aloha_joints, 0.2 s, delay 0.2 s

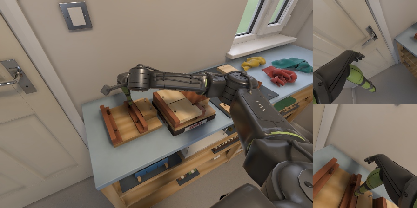R joints 79 40 -80 104 34 -71 68, 598 -136 119, 29 0 -96, 96 4 29, 96, tips 15 -12 123, 24 106 124, 6 106 125, -10 40 66, -21 39 59. L joints 110 65 -73 102 83 -92 35, 479 331 318, 0 0 -100, -100 0 0, 96, tips 15 12 123, 21 -106 124, 4 -106 125, -13 -107 122, -28 -104 102. Torso joints 342. Base. Camera 96 -36 515, 65 -33 -69, -45 -89 0
[1.915, 1.138, -1.279, 1.777, 1.457, -1.611, 0.618, 1.00, 0.015, 0.012, 0.123, 0.021, -0.106, 0.124, 0.004, -0.106, 0.125, -0.013, -0.107, 0.122, -0.028, -0.104, 0.102, 1.376, 0.698, -1.392, 1.823, 0.586, -1.234, 1.183, 1.00, 0.015, -0.012, 0.123, 0.024, 0.106, 0.124, 0.006, 0.106, 0.125, -0.010, 0.040, 0.066, -0.021, 0.039, 0.059, 0.342, 0.000, 0.000, 0.000]

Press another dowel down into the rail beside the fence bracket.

[1.920, 1.136, -1.277, 1.773, 1.460, -1.617, 0.617, 1.00, 0.015, 0.011, 0.123, 0.021, -0.106, 0.124, 0.004, -0.106, 0.125, -0.013, -0.107, 0.122, -0.028, -0.104, 0.102, 1.384, 0.622, -1.401, 1.627, 0.600, -1.132, 1.115, 1.00, 0.015, -0.012, 0.123, 0.024, 0.106, 0.124, 0.006, 0.107, 0.125, -0.010, 0.040, 0.066, -0.021, 0.039, 0.059, 0.339, 0.000, 0.000, 0.000]
